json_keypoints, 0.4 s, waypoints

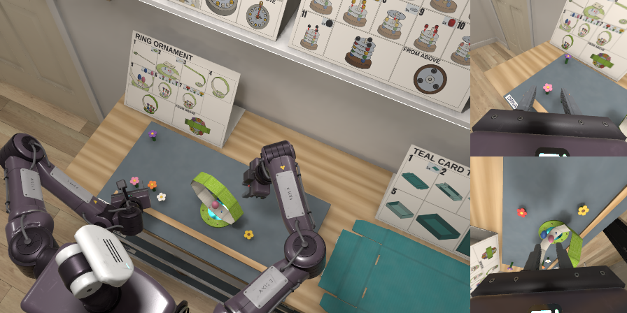R 569 -76 963, -13 39 -91, -89 -45 -7, 30. L 422 257 939, 63 52 -57, 64 -77 0, 50. Base. Camera -43 -370 2398, 43 23 -87, 46 -89 -1
{"right": {"points": [584.6, -122.0, 1072.3, 591.6, -64.4, 964.3, 547.1, -86.7, 961.0]}, "left": {"points": [346.7, 194.3, 1007.6, 444.7, 230.4, 938.9, 400.2, 283.8, 938.7]}, "base": [0.0, 0.0, 0.000]}

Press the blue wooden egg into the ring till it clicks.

{"right": {"points": [622.3, -103.1, 991.6, 610.7, -29.9, 894.0, 563.1, -38.9, 905.6]}, "left": {"points": [346.9, 194.7, 1007.2, 444.8, 230.7, 938.5, 400.4, 284.2, 938.3]}}
